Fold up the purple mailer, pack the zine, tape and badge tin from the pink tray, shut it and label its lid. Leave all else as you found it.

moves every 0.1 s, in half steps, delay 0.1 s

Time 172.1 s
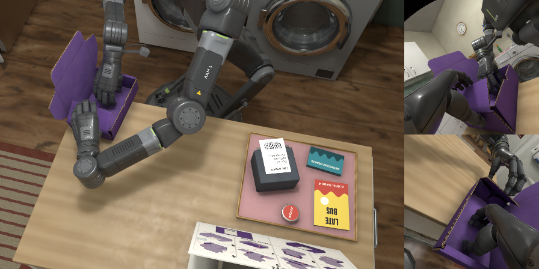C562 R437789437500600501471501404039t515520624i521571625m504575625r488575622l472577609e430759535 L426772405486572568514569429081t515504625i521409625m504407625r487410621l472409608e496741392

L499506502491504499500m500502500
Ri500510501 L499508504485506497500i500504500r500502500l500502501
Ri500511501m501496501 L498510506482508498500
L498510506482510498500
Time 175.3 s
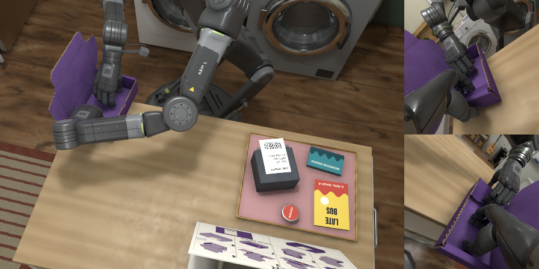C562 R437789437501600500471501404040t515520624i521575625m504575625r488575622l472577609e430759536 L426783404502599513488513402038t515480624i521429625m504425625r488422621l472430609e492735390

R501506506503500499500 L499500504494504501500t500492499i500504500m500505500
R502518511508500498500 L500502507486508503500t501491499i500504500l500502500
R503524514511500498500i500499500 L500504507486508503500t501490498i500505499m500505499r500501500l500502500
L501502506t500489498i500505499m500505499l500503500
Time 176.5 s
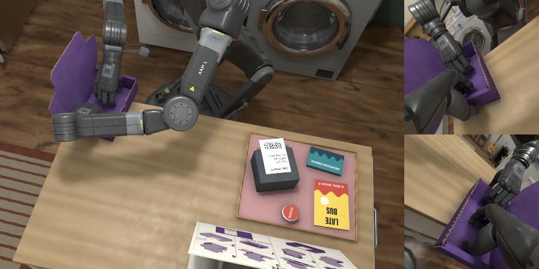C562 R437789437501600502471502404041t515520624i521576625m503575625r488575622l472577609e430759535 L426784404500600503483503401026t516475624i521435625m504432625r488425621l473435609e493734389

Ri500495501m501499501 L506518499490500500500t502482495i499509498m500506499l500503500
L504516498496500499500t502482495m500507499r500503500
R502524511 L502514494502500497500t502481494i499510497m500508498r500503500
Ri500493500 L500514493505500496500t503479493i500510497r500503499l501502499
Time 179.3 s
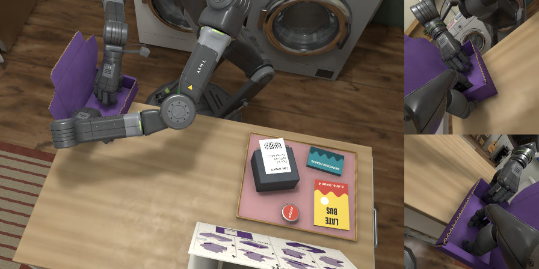C562 R437789438500600503471503404037t515520624i520565624m504577624r488575622l472577609e430759535 L425786402500600507482507402011t516465622i521441624m504438624r488436620l473436609e490734390

Ri500509501
Ri501509501m500494502 Ll500505499
Ri501509502 Lt503478491i498513496m501508498r500500501
Ri501508502
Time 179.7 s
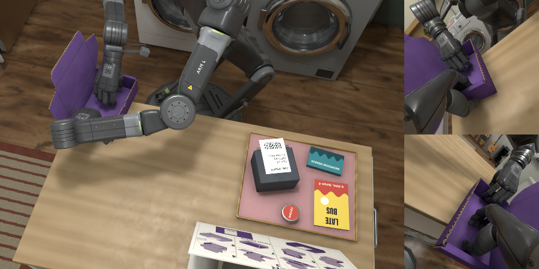C562 R437789438500600502471502404039t515520624i521572625m504575625r488575622l472577609e430759535 L425786401500600507483507402004t515462622i522444623m504441624r488438620l472437609e490734390

Ri500507501
Ri500508501 Lr500502500l501505499
Rm501495501
hold
Lr500503499
hold
L497500501500500500500
Ri501507501
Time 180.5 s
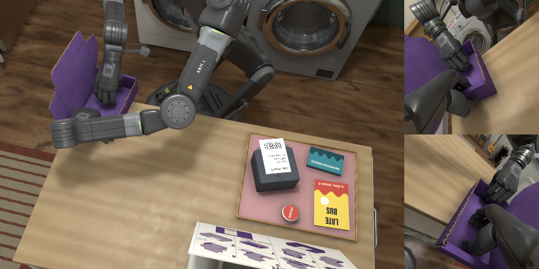C562 R437788438500600502472502404039t515520624i521574625m504574626r488575622l472577609e430759535 L425786402500600507482507402004t515463622i520445624m505442625r488439621l472438609e490734390

hold
Lt503475490i500515494m500510496l501505499
hold
Rm499498500 L499500502500500500500
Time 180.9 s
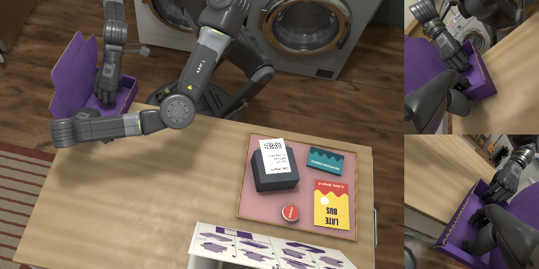C562 R437788438500600502471502404039t515520624i521574626m505573626r488575622l472577609e430759535 L425786402500600506482506402004t515463623i521445625m505443625r488439621l473438609e490734390

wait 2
Rm499499500
Lt502483493i498509496m500506497r500501500l500503499
Rm500500501 Lt500496499i499502500m500501500r500501500l500501500
Rm500501500 Lt500501500i500499500m500499500r500499500l500499500
Lt500501500i501499500m500498500r500498500l500498500
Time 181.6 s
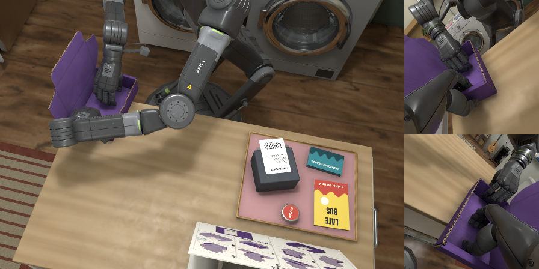C562 R437788438501600502471502404039t515520624i521575625m503572625r488575622l472577609e430759536 L425785402500600506481506402005t516464623i521445625m505443625r488440621l473439609e490734390

Ri500506500 Lt500501500i501498500m500498500r500497500l500498500
Rm500502500 L498500499t500501500i501498500m500498500r500497500l500497500
Lt500501500r500499500l500498500
Rm501502501 Lr500502500
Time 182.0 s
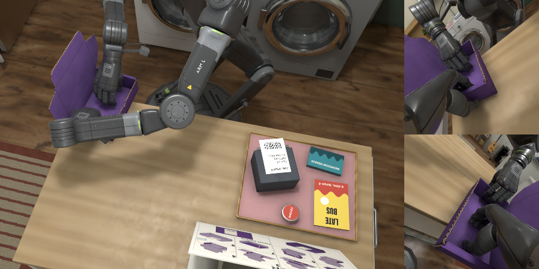C562 R437789438501600502471502404039t515520624i521575625m504573625r488575622l472577609e430759536 L425786402500600506481506402010t515466623i523442625m505440626r488437621l473436609e490734390

Lt500499500r500503500
Ri501505502m501503501
hold
hold
Rm500503501 Lr500502499
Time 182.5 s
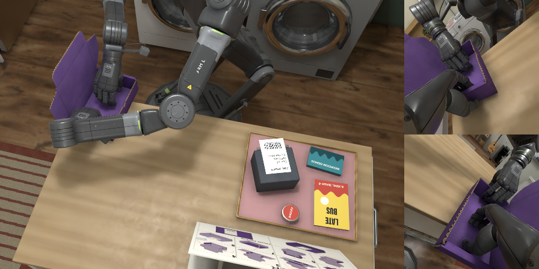C562 R437789438501600502471502404040t515520624i521575625m504574625r488575622l472577609e430759536 L425786402500600506481506402010t515466623i523442625m505439626r488439621l473435609e490734390

Ri500504501
hold
hold
Lr500502499
Rm499502501
L498500499501496498500
Lr501503500
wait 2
R493516510506502499500i501503501 L500498500496502499500t500499501i498503500m499504500r499499500l500504500
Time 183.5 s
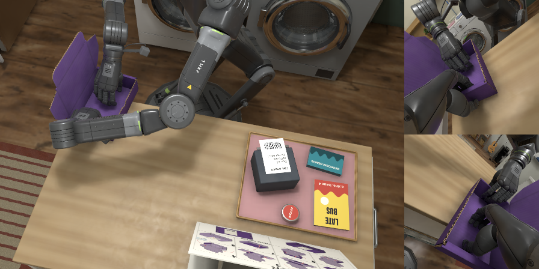C562 R437789438501600502471502404040t515520624i521575625m504574625r488575622l472577609e430759536 L425786402501600507483507402010t515466623i523442625m505439626r488439621l473435609e490734390

R487506513503502499500i501503502 L502496501492502502500t500498501i498504500m499505500l500505500
R480498515499502502500m500502501 L502492504489504502500t500497501i498504500m500503500r499498500l500505500
R480490515498502503500i499501501m500501501 L501488506492504502500t500499500i499501500m500502499r500499500l500501500
R490490518i499500500m500499500 L499488504494502501500t501492497i500505498m500504498l500501500
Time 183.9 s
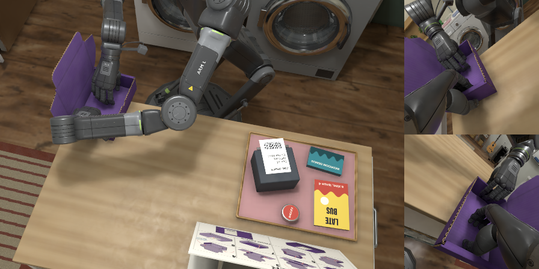C562 R435788440500600501471501404042t515520624i522578627m504576626r488575622l472577609e429759537 L426785401500600502481502402007t515465625i521443626m504442626r487437621l473439609e491734390

R502492518i499498499m500498499 L501492503t501484494i500509496m500505497r500501500l500501500
R508496520i500497499 Lt502480492i499512495m500507497r500502500
R508498520t500496500 Lt502483493l500502499
R506500516i500499499 Lt502485494i499514495m501509496r500502500l500503499
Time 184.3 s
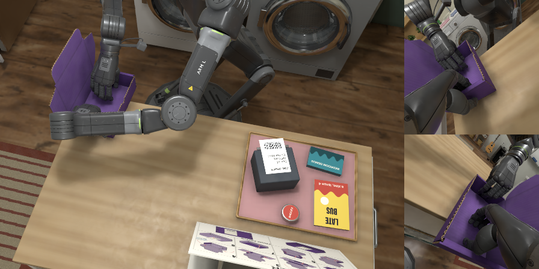C562 R434787442500600501470501405035t515525624i521575626m504575625r488575622l472577609e429759540 L425784402500600501480501402004t515461623i521442626m503441626r488438621l473438610e492733389

Rt499491501 Li499515494
R504498508t499489501 Lr500503499
Rt499488501
Rt500488500
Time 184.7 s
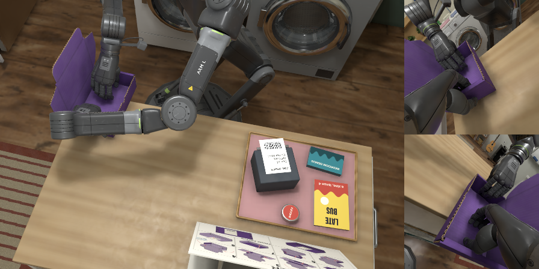C562 R434787443500600502470502405035t515525624i521575625m504575625r488575622l472577609e429760541 L425784403500600501479501402004t515461623i520442626m504441626r487439621l472438609e492734389

Rt500487500 B499500503
Rt500486500 B498502512
B496503525
Rt500486500 Lt501486495 B494505538
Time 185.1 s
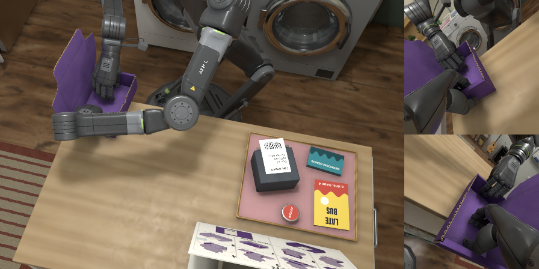C562 R436787442500600502472502404037t515522624i521575625m504575625r488575622l472577609e428759540 L428784401500600501481501402004t515460623i520442626m504441626r487439621l472438609e493734389

B492506550
Rt500486499 B490508560
B489509568
B488510575
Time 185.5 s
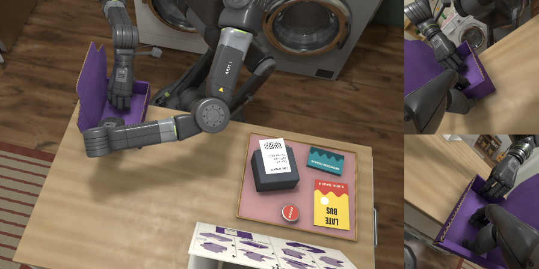C562 R451787431500600502487502401039t515520624i521575625m504575625r488575622l472577609e429759528 L449784390500600501496501400004t515460623i520441626m504440626r487439621l472438609e513734388

Rt500487500 B487510579
B486510580
Rt499487500 B486510580
Lt501488495i500516494l501504499 B487509575
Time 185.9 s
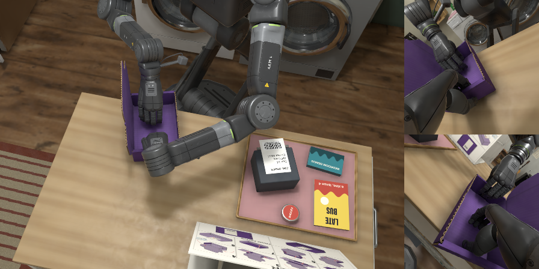C562 R476787420499600502509502400041t515519624i521575625m504575625r488575622l472577609e432759510 L484784380499600501518501402004t515460623i520441626m504440626r487439621l472438609e546734392

B488509570
Rt500489499 B490508563
B492507553
B494505542
